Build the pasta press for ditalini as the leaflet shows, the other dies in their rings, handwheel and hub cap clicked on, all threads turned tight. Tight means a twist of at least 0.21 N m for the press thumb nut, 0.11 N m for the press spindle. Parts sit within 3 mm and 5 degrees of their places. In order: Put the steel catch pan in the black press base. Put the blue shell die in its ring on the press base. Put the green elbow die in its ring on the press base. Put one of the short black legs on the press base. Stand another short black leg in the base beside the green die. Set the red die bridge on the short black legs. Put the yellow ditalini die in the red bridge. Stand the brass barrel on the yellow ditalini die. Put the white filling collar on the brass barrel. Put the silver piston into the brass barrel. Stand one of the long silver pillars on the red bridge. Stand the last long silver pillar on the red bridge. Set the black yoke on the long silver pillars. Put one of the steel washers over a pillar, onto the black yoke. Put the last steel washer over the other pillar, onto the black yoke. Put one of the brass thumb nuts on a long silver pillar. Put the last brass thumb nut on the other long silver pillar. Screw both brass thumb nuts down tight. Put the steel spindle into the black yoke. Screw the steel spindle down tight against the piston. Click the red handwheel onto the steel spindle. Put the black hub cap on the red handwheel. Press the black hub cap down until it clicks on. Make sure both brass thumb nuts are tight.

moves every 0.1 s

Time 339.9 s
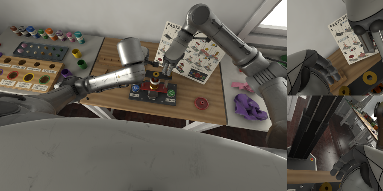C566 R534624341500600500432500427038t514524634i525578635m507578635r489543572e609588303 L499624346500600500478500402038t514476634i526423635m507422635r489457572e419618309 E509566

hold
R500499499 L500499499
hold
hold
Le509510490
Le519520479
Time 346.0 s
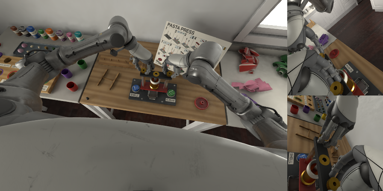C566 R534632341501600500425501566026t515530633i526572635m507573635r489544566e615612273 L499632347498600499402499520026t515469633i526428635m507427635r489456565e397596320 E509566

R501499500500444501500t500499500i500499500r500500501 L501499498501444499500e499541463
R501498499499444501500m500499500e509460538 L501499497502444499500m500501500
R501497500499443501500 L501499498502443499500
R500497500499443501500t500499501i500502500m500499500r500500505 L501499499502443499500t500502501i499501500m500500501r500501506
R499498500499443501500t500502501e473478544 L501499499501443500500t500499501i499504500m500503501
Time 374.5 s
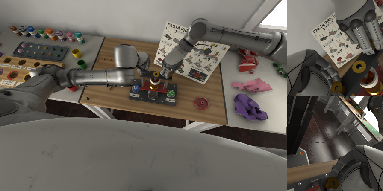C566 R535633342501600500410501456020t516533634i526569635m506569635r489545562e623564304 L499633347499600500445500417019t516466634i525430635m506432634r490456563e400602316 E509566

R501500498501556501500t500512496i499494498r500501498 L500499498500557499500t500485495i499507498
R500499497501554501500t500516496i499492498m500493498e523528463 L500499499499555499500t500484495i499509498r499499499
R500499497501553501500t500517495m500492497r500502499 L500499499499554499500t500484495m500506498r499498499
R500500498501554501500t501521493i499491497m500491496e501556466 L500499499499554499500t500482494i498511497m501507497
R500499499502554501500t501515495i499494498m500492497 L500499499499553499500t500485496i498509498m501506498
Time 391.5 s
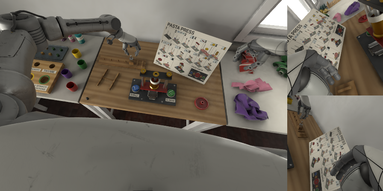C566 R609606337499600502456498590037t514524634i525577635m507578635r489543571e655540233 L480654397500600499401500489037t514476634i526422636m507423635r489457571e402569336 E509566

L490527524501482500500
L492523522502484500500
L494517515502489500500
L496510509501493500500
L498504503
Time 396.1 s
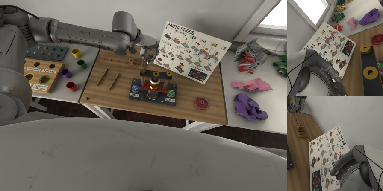C566 R609606337499600501456498590037t514524634i525577635m507578635r489543571e655540234 L508624360500600501407500464019t515468634i526433636m506432635r488454560e398563336 E509566

L522487458t501479493
L517495465t501479493e515509505
L512499474t501479493e512506504
L505501486t501479493e508504502
L500500495t501479493
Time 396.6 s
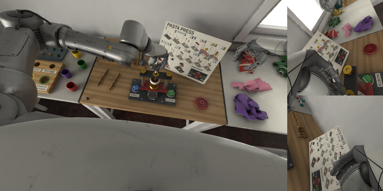C566 R609606338499600501456498590037t514524634i525577635m507578635r489543571e655541234 L517622344500600501407500464019t515468634i526433636m506432635r488454560e404567338 E509566

L498499499499500499500t501479493
Lt501479493
Lt501479493
L500499499t501479493e503493503
Lt501479493e506472509
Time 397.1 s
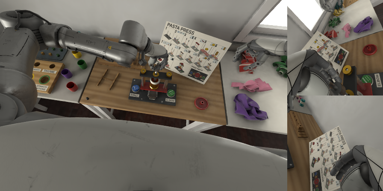C566 R609606337499600501456498590037t514524634i525577635m507578635r489543571e655541234 L517622344500600500407500464019t515468634i526433636m506432635r488454560e404566338 E509566

L499499499t501479493e508453513
Lt501479493e512445513
Lt501479493e515447511
Lt501479493e517450508
Lt501479493e521453506
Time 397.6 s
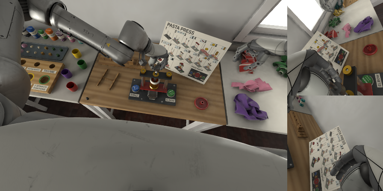C566 R609607337499600501456498590037t514524634i525577635m507578635r489543571e655541234 L517622344500600500407500464019t515468634i526433636m506432635r488454560e410541344 E509566

Lt501479493e523456504
Lt501479493e524458503
Lt501479493e526462501
Lt501479493e526466500
Lt501479493e526471499
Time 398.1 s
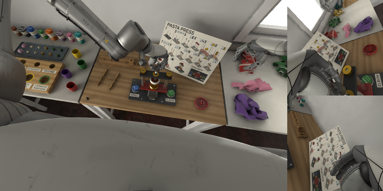C566 R609606337499600501456498590037t514524634i525577635m507578635r489543571e655541234 L517622344501600500407501464019t515468634i526433636m506432635r488454560e422520345 E509566

Lt501479493m500509496e520478499
Lt501479493
Lt501479493
Lt501479493
Lt501479493
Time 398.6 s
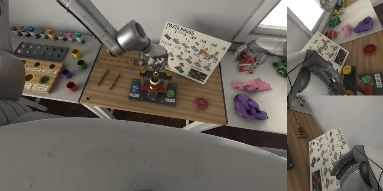C566 R609607337499600501456498590037t514524634i525577635m507578635r489543571e655541234 L517622344500600500407500464019t515468634i526433636m506432635r488454560e427514345 E509566

L499499499t501479493
L498501499t501479493
L498504499499500501500t501479493
L498505499t501479493
L498505500t501479493
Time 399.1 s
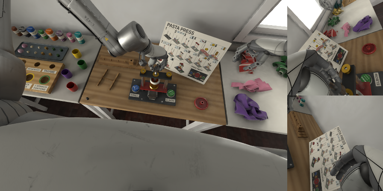C566 R609607337499600501456498590037t514524634i525577635m507578635r489543571e655541234 L517624344499600499407499464019t515468634i526433636m506432635r488454560e427515345 E509566

L498505500t501479493
L498504499t500479493
L498502498t500479493
L499501498t500479493
L499500499t500479493
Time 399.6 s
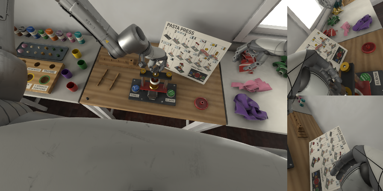C566 R609607337499600501456498590037t514524634i525577635m507578635r489543571e655541234 L516626344499600499407499464019t515468634i526433636m506432635r488454560e427518346 E509566

Lt500479493
Lt500479493
Lt500479493
Lt500479493
Lt500479493
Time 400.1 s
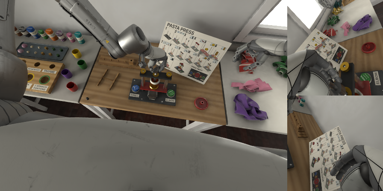C566 R609607337499600501456498590037t514524634i525577635m507578635r489543571e655541234 L516626344499600499407499464019t515468634i526433636m506432635r488454560e427518346 E509566

L498499499t500479493
Lt500479493
L498499498t500479493
Lt500479493
Lt500479493
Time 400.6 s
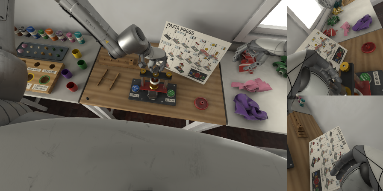C566 R609607337499600501456498590037t514524634i525577635m507578635r489543571e655541234 L516627344499600499407499464019t515468634i526433636m506432635r488454560e427518346 E509566

Lt500479493
L498499499t500483495i498510497m500507497
L498500499t499486496i498509498m500506498
L498503499t499487497i499508498m500505498
L498505499501500500500t499489497i499508498
L498505499t499491498i499507498m500504499
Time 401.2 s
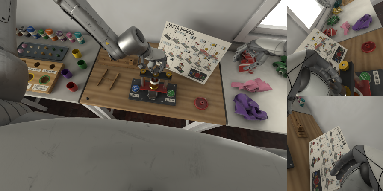C566 R609607337499600501456498590037t514524634i525577635m507578635r489543571e655541234 L516628344500600500407499464020t515469634i526432636m507432635r488454560e426520346 E509566

L498504499t499493498i499506498m500503499
L498503499500513499500t499496499i499503499m500502499
L498501499500535499500t500499500i500501500m500501500
L497499499500550500500t500501500i500501500
L497499499500555500500i500501500m500501500
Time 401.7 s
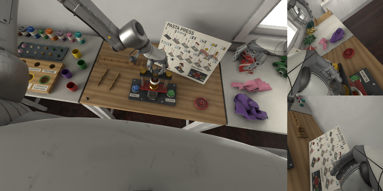C566 R609607337499600501456498590037t514524634i525577635m507578635r489543571e655541234 L516629344500600500401500516023t515469634i527430637m507430636r488454560e426521346 E509566

L498499499500556500500e524509505
L498500499500557500500
L498500500500557501500t500499500m500502499
L498499500500556501500
L499499500500556501500
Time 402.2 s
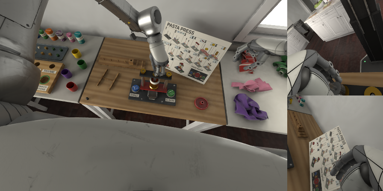C566 R609606337499600501456498590037t514524634i525577635m507578635r489543571e654541234 L516629344501600501464500593023t515470634i527431636m506430636r488454560e443526348 E509566

L499499499500556501500i499502499
L499499499500556501500m500503498e556506494
L499499499500555501500i499502499
L499499499501556502500t500503500i500498500m500499499
L499499499501556501500t499504499i500496499m501497499
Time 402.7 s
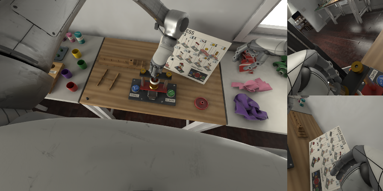C566 R609606337499600501456498590037t514524634i525577635m507578635r489543571e654541234 L516629344501600500562500579025t515472634i526431636m506430635r488454560e468527345 E509566

L500499499501531501500t499504500i500495500m501496500e521503494
L499499499501487501500t500502500m500497500r500501502
L497500500500456500500t500499500i500498500r500501505
L496500500500445500500t500498500m500500501r501503507
L497500499500443500500t500498500r501502507
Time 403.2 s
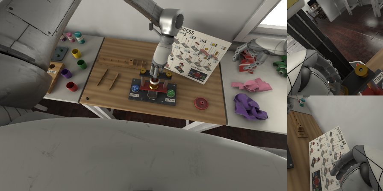C566 R609606337499600501456498590037t514524634i525577635m507578635r489543571e655541234 L516630344499600500523500597030t515473634i526426635m507427635r489456566e462530347 E509566

L499499498500443499500r501501506
L500498498500443499500r500500504e450498504
L499498498500443499500
L498499498500443499500
L498499498500443498500
